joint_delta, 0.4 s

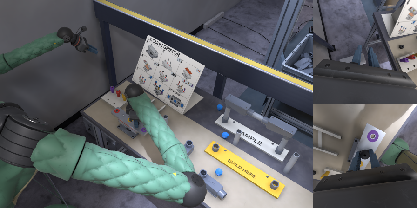R joints 38 57 -56 124 -119 95 122, 585 -271 83, 0 0 -100, -90 -44 0, 26. L joints 39 41 -40 99 -123 58 -3, 897 221 158, 55 -45 -70, -62 -78 1, 19. Torso joints 746. Camera -143 -794 1153, 60 34 -72, 49 -87 0

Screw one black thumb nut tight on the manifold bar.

R468485542498491523829515 L500500500499500500500500
